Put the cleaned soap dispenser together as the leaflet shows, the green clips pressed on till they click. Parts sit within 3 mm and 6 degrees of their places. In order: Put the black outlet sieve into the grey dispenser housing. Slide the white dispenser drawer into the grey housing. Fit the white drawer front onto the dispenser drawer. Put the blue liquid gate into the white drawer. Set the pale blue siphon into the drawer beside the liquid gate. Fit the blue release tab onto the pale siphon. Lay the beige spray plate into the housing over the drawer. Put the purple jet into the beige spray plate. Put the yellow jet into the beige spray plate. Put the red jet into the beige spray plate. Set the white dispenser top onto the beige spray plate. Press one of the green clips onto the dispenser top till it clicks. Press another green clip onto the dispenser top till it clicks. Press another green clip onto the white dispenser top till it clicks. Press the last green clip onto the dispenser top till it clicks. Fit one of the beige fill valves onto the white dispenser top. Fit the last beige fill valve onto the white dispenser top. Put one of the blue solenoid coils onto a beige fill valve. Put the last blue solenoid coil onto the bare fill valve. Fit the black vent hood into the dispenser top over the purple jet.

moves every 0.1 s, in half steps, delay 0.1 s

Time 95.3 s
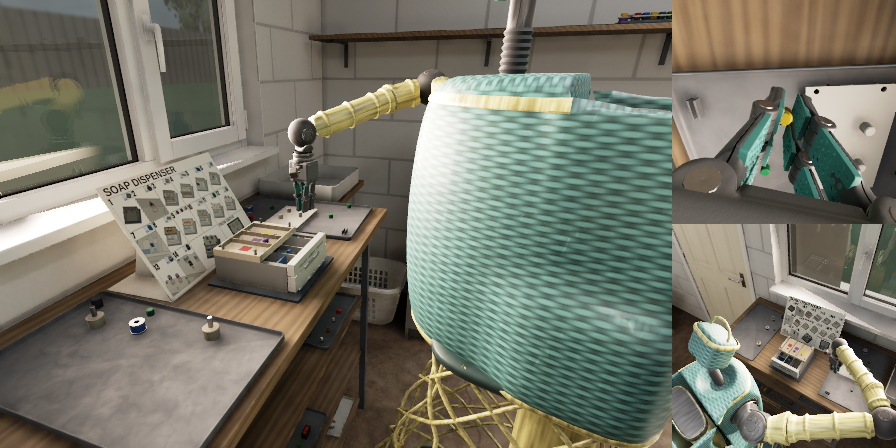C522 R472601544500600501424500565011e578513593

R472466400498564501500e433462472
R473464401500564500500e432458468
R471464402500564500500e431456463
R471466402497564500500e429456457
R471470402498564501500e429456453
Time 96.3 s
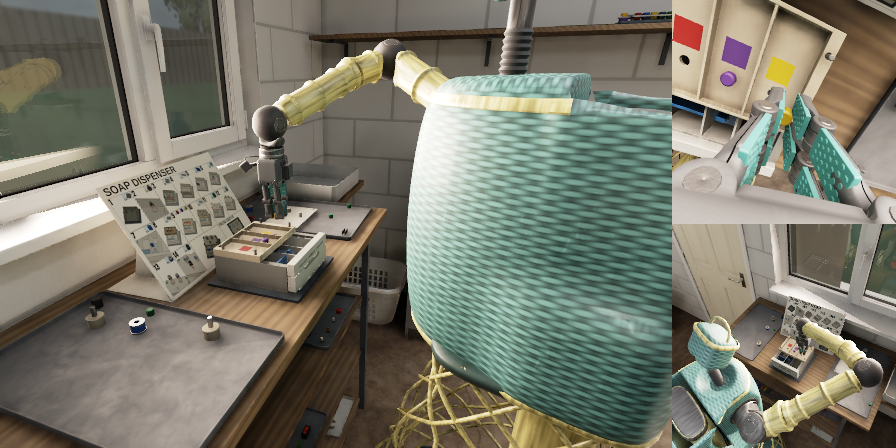C522 R457589493500600501528499596011e539493572

R502530499e491516501
hold
hold
hold
R498506501
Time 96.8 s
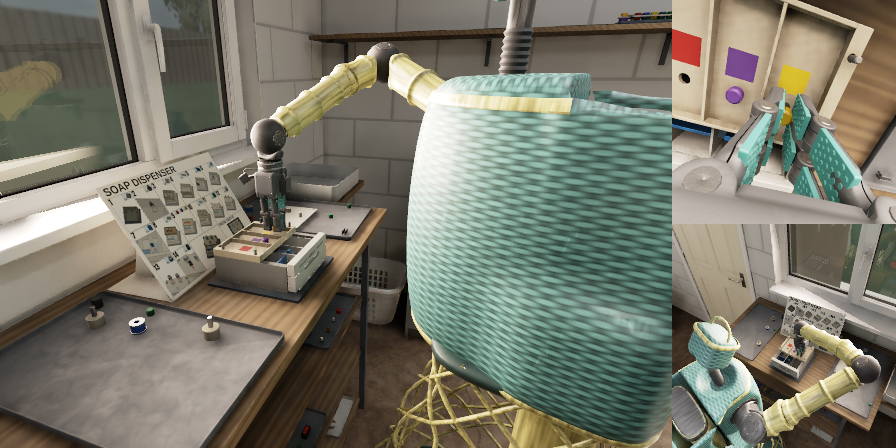C522 R457596491500600500533500594011e536495571

R498512501
R498514501
R500512500
R500510500
R502510499
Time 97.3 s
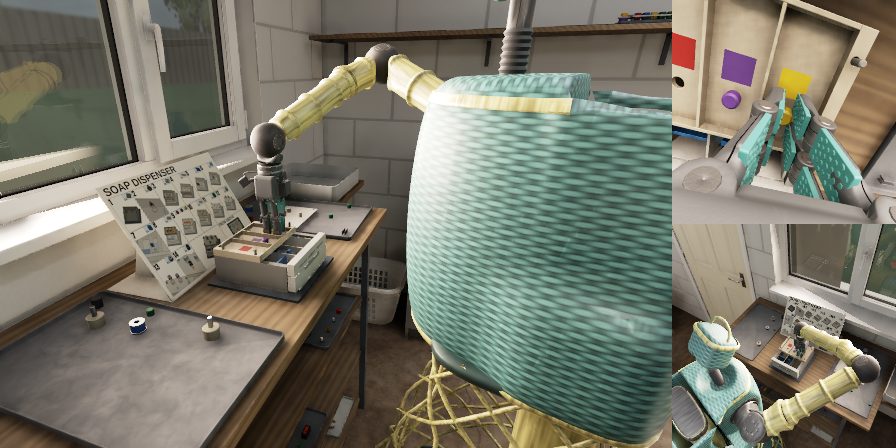C522 R456598491500600500533500594011e535496571

hold
hold
hold
R499500498499500498510
R499500498499500498506
hold
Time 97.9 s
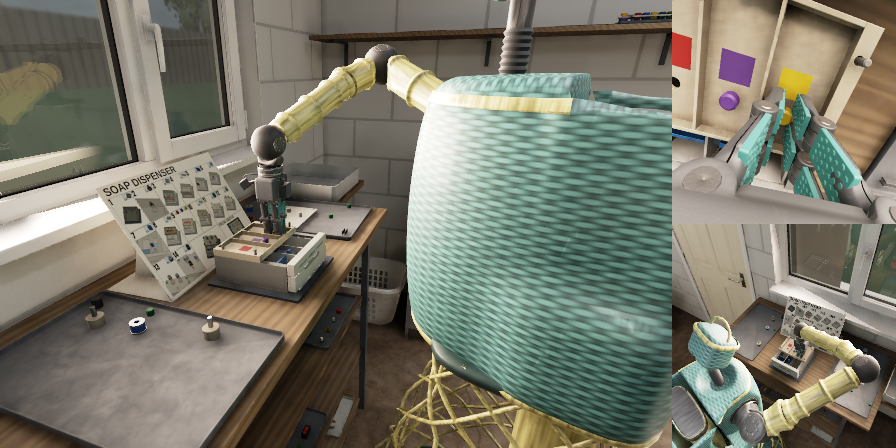C522 R456599491500600500533500594011e534496571

R500500500
R500486500
R500460500e513484501
R495442516e525480507
R487438547e538484515
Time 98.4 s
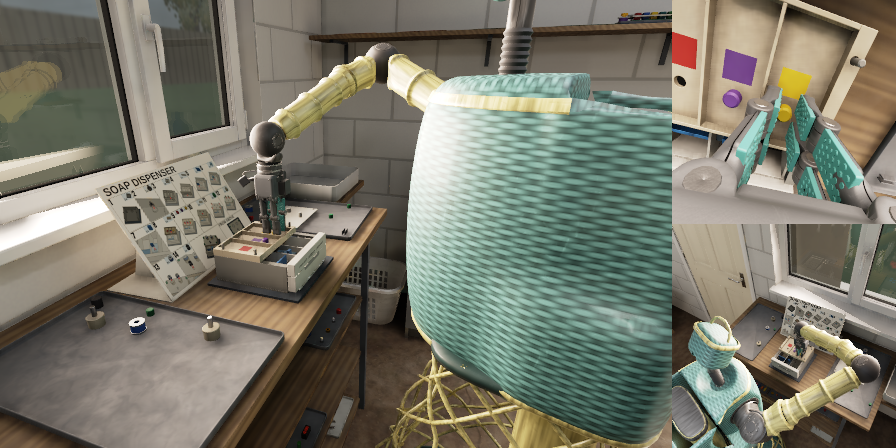C522 R456596491500600499533501594017e536495571

R476454579e545496524
R469484604e541516529
R464510617e535528531
R464522620e528534529
R463524619e520532525
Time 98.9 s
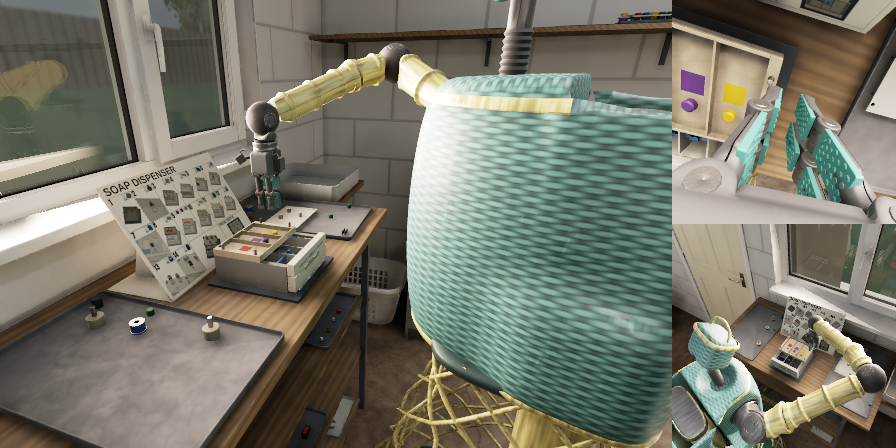C522 R450588513501600499533501594017e546496577

R460526618e515532521
R456526616e506532515
R449526614e494534509
R442526611e482534503
R436528606e470534497
